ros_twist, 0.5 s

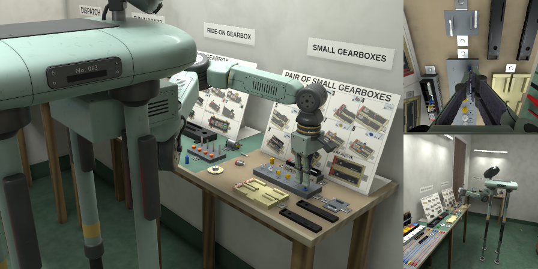R 644 -137 50, 0 0 -100, -100 1 0, 0. Base. Camera -285 -774 628, 60 71 -37, 76 -65 -1

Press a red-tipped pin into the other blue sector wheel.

twist: {linear: {x: 0.002, y: 0.000, z: -0.014}, angular: {x: 0.00, y: 0.00, z: 0.00}}
gripper: {position: 0.000}
cmd_vel: {linear: {x: 0.000, y: 0.000}, angular: {z: 0.000}}
